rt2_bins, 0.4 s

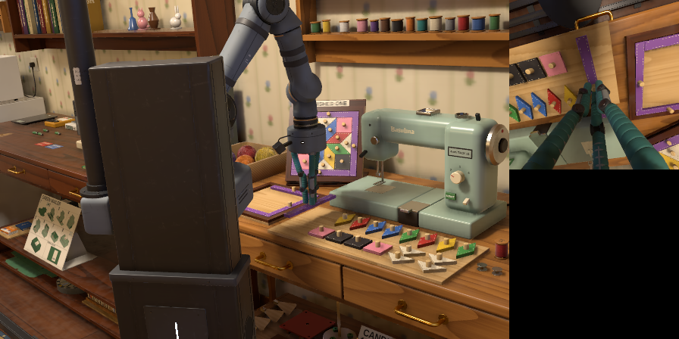R 401 -176 831, 0 0 -100, 4 100 0, 10. Base. Camera -1140 -462 1376, 93 26 -28, 25 -97 -8

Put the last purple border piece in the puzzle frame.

0 175 178 128 128 127 126 253 128 128 128
